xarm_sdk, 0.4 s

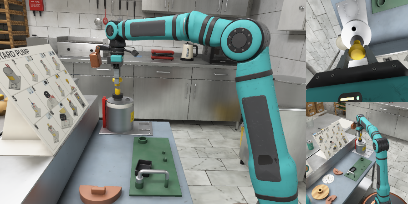R 431 -647 246, 0 0 -100, 34 94 0, 44. Camera 666 336 469, -38 -87 -31, -92 38 5
arm.set_servo_cartesian([430.6, -647.4, 246.2, 179.9, -0.1, 160.1])
arm.set_gripper_position(342)

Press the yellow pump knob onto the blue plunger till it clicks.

arm.set_servo_cartesian([430.2, -647.3, 242.1, 179.9, -0.1, 160.1])
arm.set_gripper_position(251)
